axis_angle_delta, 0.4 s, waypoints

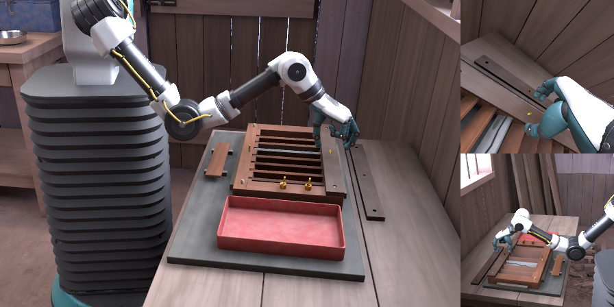R 608 -319 100, 3 0 -100, 98 -22 3, 55, tips 15 12 124, 24 81 125, 6 82 126, -10 40 66, -21 39 60. Base. Camera 247 -1334 603, 9 88 -46, 100 -9 1

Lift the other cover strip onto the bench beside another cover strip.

position: -0.1 0.0 -2.9; rotation: 0.04 1.00 0.06 0.1; gripper: 5.5; thumb: 0.0 -0.1 0.0; middle: 0.0 0.0 0.0; ring: 0.0 0.0 0.0; little: 0.0 0.0 0.0
base: 0.0 0.0 0.0
